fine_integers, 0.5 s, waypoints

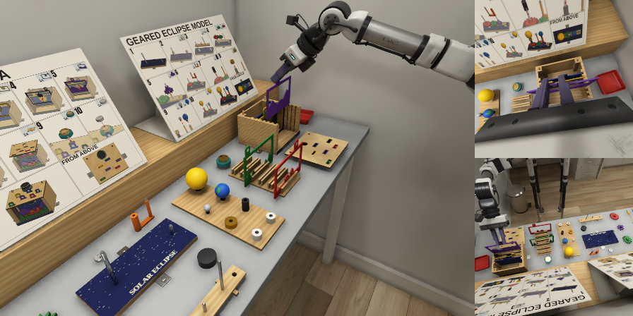R 876 -230 975, 66 11 -74, 16 -99 0, 19. Base. Camera 348 462 1260, 60 -58 -55, -71 -70 -4
87553,-23009,97456,-28688,-2244,-11020,1880,0,0,0

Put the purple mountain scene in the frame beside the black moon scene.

87530,-23072,93562,-28637,-2239,-11121,0,0,0,0
